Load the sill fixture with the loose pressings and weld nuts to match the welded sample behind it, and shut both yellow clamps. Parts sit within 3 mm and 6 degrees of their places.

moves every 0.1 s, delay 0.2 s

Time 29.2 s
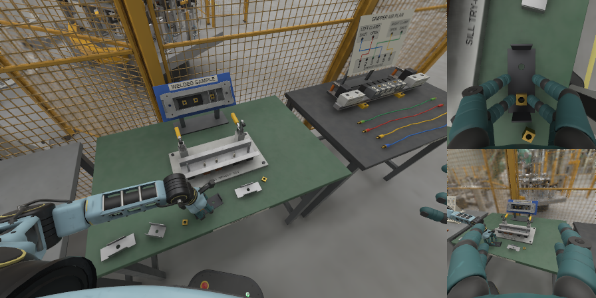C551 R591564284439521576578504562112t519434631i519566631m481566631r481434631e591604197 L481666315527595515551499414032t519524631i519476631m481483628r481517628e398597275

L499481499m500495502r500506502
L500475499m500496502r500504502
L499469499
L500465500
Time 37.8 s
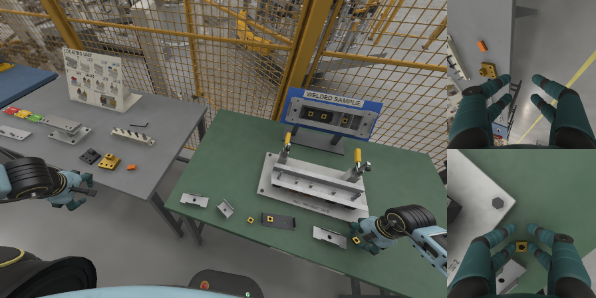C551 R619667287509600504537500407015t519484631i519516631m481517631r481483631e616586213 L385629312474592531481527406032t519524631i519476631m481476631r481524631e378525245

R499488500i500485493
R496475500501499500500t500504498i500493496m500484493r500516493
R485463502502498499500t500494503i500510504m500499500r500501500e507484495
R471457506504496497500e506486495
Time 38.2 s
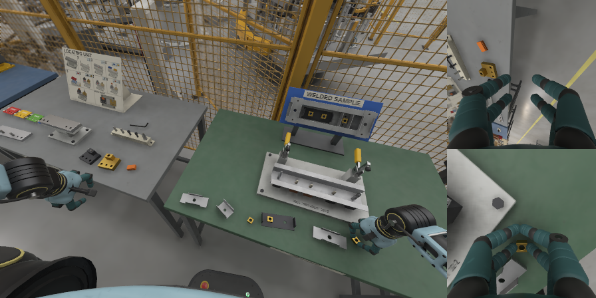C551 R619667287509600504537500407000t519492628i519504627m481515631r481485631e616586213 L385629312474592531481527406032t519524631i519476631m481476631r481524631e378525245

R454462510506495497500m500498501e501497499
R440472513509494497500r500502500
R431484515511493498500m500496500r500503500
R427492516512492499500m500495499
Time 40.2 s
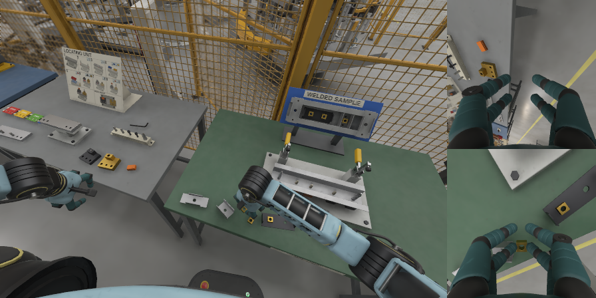C551 R516656312505599510565504424011t519486631i519513631m481516631r481485631e575605267 L385629312474592531481527406032t519524631i519476631m481476631r481524631e378526244

R481507504e485488517
Rm500491497
Rm500490497
Rr500510497
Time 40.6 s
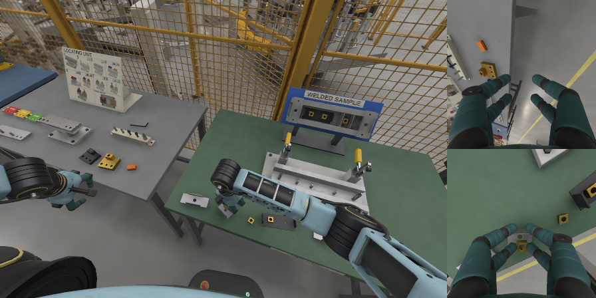C551 R505658315509599507567499426011t519486631i519513631m481515631r481485631e568600274 L386629312474592531481527406032t519524631i519476631m481476631r481524631e379525244

R500500499
Rm500490497
hold
Rm500489496r500511496
hold
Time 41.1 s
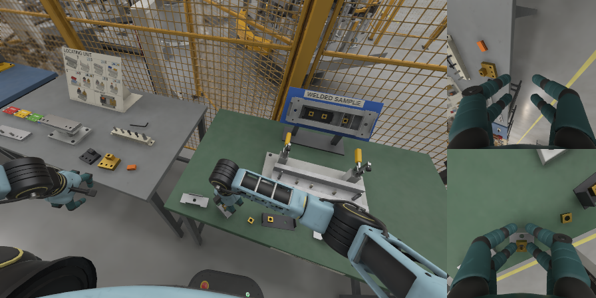C551 R504658315508599507567500426011t519486631i519513631m481515631r481485632e567600275 L386629312474592531481527406032t519524631i519476631m481476631r481524631e379525244

hold
Rm500488496
Rr500512496
R501499498
hold
Rr500512495
R501499499m500487495r500513495
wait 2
R501501499501500499500
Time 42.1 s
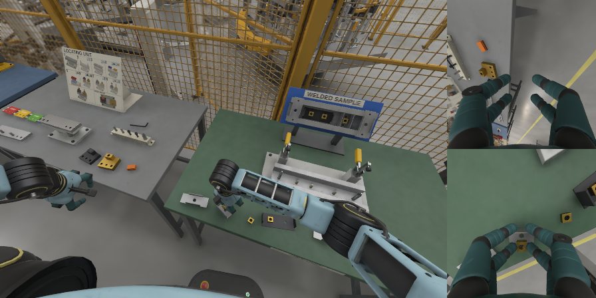C551 R504658315508599507567500426011t519486631i519513631m481515632r481485632e567600275 L386629312474592531481527406032t519524631i519476631m481476631r481524631e378525244

R501503499502500499500r500513495
R501507498502500498500m500486495
R501511498r500514494
R501515499
R501518499m500486494
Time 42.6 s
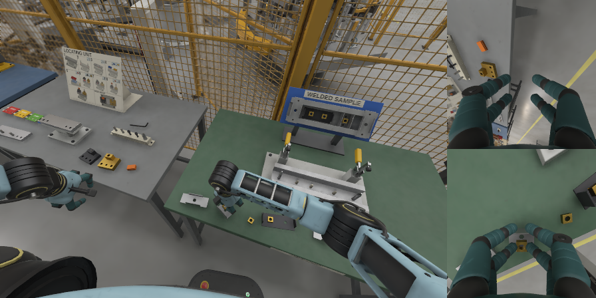C551 R505659315510599509567500426011t519486631i519513631m481515632r481485632e567600274 L386629312474592531481527406032t519524631i519476631m481476631r481524631e378525244

R501517499
R501514499m500485494r500514494
R501509499
Rm500485494
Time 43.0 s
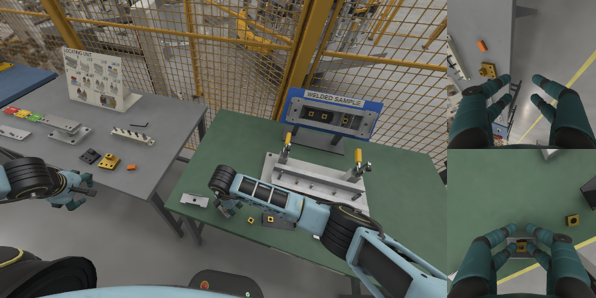C551 R505664315510599509567500426011t519486631i519513631m481515632r481485631e566601274 L386629312474592531481527406032t519524631i519476631m481476631r481524631e379525244

Rr500515494
hold
hold
Rt500490500i500511500m500495495r500504495
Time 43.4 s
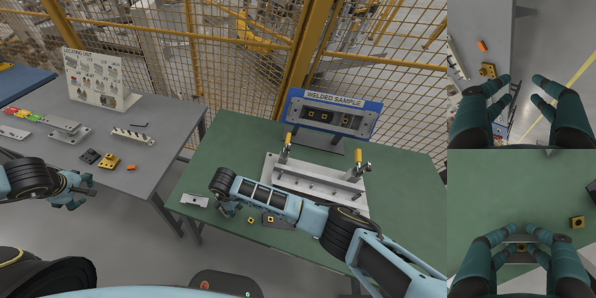C551 R505666315510599509567500426011t519486631i519513631m481515631r481485631e566601273 L386629312474592531481527406032t519524631i519476631m481476631r481524631e379525244

Rm500497495r500503495
Ri500509500m500499495r500501496
Rm500500497r500500498
Rm500501499r500499499
Rm500502500r500498500
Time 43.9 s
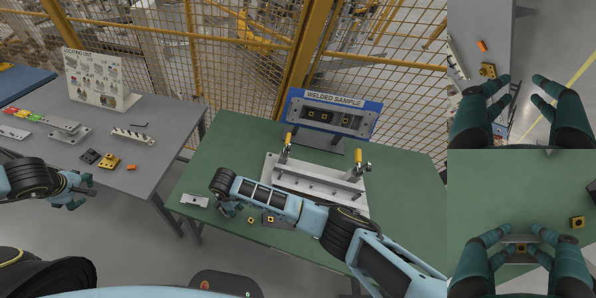C551 R505666315510599509567500426030t519477631i519523631m481516628r481484628e566601273 L386629312474592531481527406032t519524631i519476631m481476631r481524631e379525244

R500497499m500503501r500497501
R500492499m500505502r500495502
R501485499501501501500m500506503r500494503
R501479499501502501500
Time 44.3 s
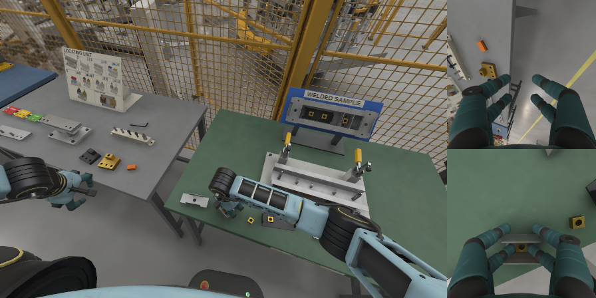C551 R505666315510599509567500426031t519476631i519524631m481518628r481482628e566601273 L386629312474592531481527406032t519524631i519476631m481476631r481524631e378525244

R503477497501507502500
R506480496501514504500e512496500
R511484493501522506500e518498497
R514489491502529508500e522501492
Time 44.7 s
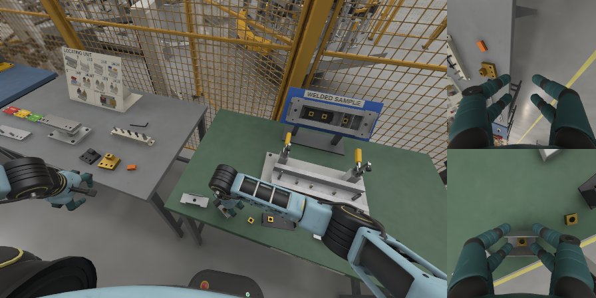C551 R505661315509599510565501424031t519476631i519524631m481523630r481477631e567600274 L386629312474592531481527406032t519524631i519476631m481476631r481524631e379525244

R517492489501534509500e523507486
R518494488501537510500
R519495488500538510500
R519496488500538510500
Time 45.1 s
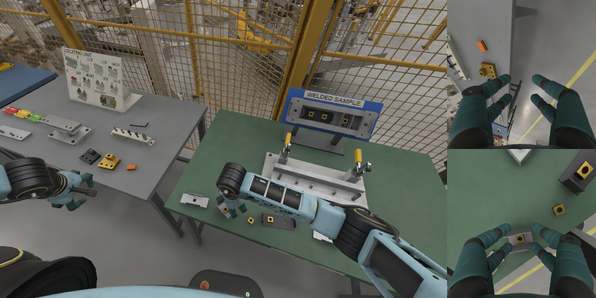C551 R508657313504599510541507409031t519476631i519524631m481523631r481476631e574601272 L386629312474592531481527406032t519524631i519476631m481476631r481524631e378526244

R519497488499538510500
R519498488498538511500
R519499488498537510500
R518501488497535510500
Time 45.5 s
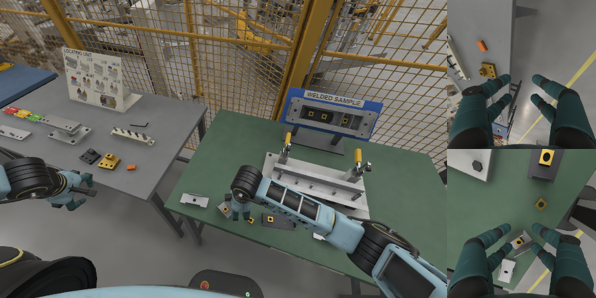C551 R514655309496599510495510401031t519476631i519524631m481523631r481476631e582605262 L385629312474592531481527406032t519524631i519476631m481476631r481524631e378525244

R517503489497531508500
R514506491497527507500
R510509493498521506500
R507512496498515504500
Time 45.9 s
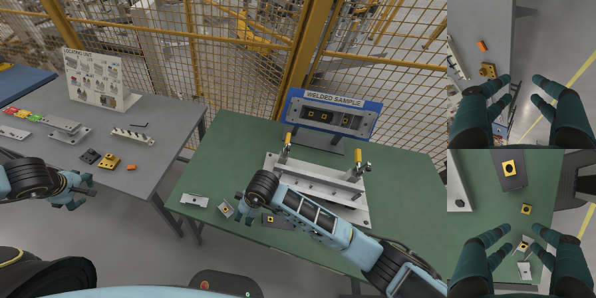C551 R519655305489599510457504410031t519476631i519524631m481523631r481476631e587608254 L385629312474592531481527406032t519524631i519476631m481476631r481524631e378526244

R504512497499509503500
hold
R501505498500502501500
R501502499500501500500
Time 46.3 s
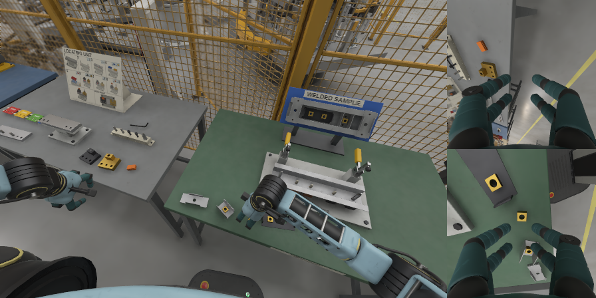C551 R521659305486598510443500418031t519476631i519524631m481523631r481476631e588609250 L385629312474592531481527406032t519524631i519476631m481476631r481524631e378526244

hold
hold
R500499499
hold
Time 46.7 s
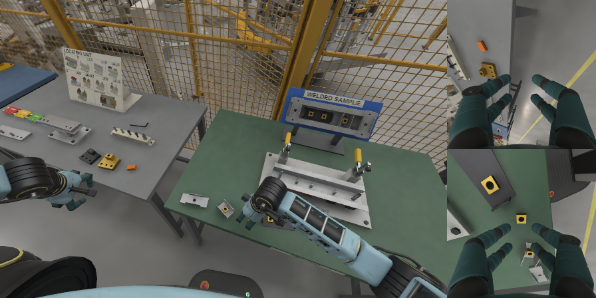C551 R521660304486598510442500419031t519476631i519524631m481523631r481476631e588609250 L385629312474592531481527406032t519524631i519476631m481476631r481524631e378526244

hold
R501504499
R501509499
R501514499
R500517499
R500516499
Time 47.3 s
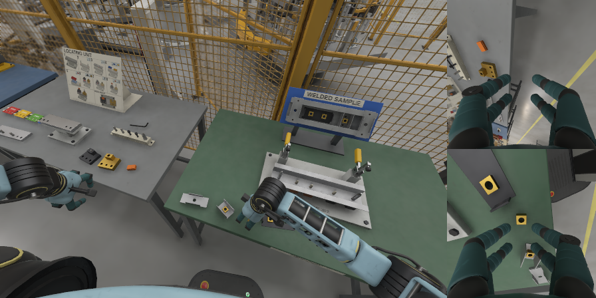C551 R521662304486598510442500419031t519476631i519524631m481523631r481476631e588609250 L385629312474592531481527406032t519524631i519476631m481476631r481524631e378526244

R500514499
hold
hold
hold
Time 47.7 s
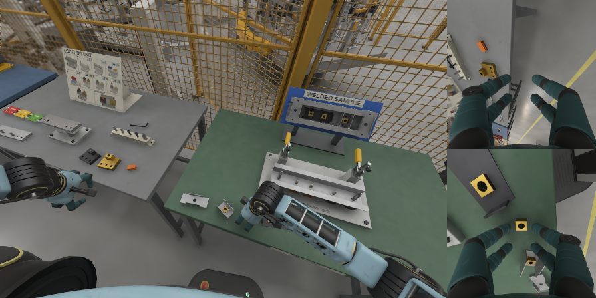C551 R521667304486598510442500419031t519476631i519524631m481523631r481476631e587610249 L385629312474592531481527406032t519524631i519476631m481476631r481524631e378526244

hold
Rt500506500i500495500m500495500r500505500
Rt500510500m500491500
Rt500505500m500494500r500505500
Rt500505500i500495500m500496500r500505500
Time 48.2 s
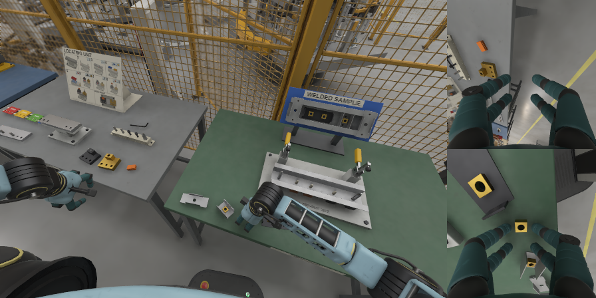C551 R521667304486598510442500419024t519480631i519521631m481520631r481479631e587610249 L385629312474592531481527406032t519524631i519476631m481476631r481524631e378526244

Rt500503500i500495500m500497500r500505500
Ri500495500
Rt500503499i500495499m500496499r500504499
R501501499t500507497i500488496m500489496r500511496
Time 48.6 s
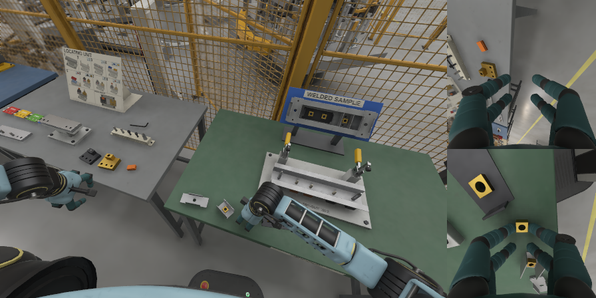C551 R521667304486598510442500419017t519484631i519517631m481515631r481484631e587610249 L385629312474592531481527406032t519524631i519476631m481476631r481524631e378526244

R501499499t500512495i500482492m500484493r500516493
R502489499501498500500t500510496m500487494r500513494
R505476498501496500500t500511496m500491496r500509496
R517465497500490500500t500507498i500489496m500498500r500502500
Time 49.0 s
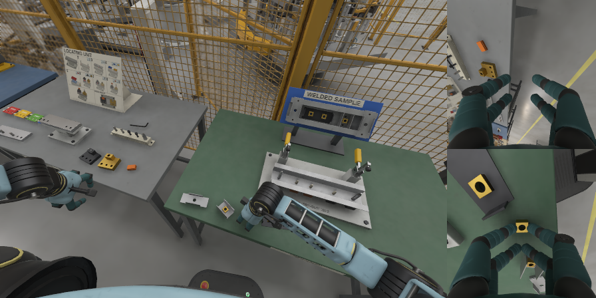C551 R521666304486598510442500418014t519486630i519516631m481506627r481494628e587610249 L385629312474592531481527406032t519524631i519476631m481476631r481524631e378526244

R533462496500483500500t500506498i500491497m500500501r500500501
R551469495500477500500i500490497m500499500r500501500
R564480493500473500500t500507498i500489496m500498499r500502499
R568491493500474500500
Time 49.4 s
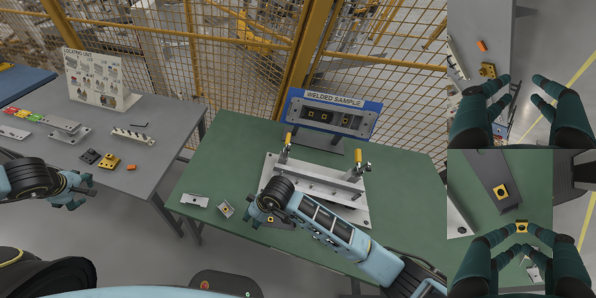C551 R529656303485598508455501411014t519486631i519516631m481507628r481493629e596605249 L385629312474592531481527406032t519524631i519476631m481476631r481524631e378526244

R565500493499476500500
R549509494499482500500t500506498i500490497m500499500r500501500
R531515496500488500500i500491497m500501500r500500499
R515514498t500505498i500492497r500499500
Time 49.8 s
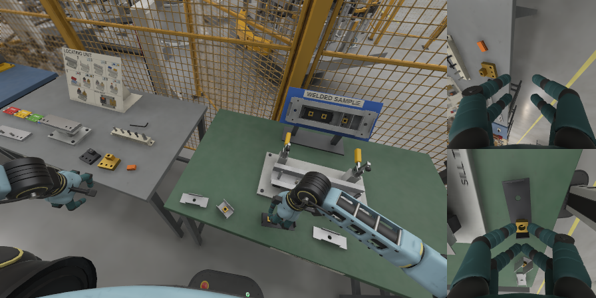C551 R547654302483598504477500403014t519486631i519516631m481507628r481493628e607597244 L385629312474592531481527406032t519524631i519476631m481476631r481524631e378526244

R507509499500497499500t500503499i500494498m500503501r500497501
R503504499i500495498
Ri500494498
R501501499500500500500
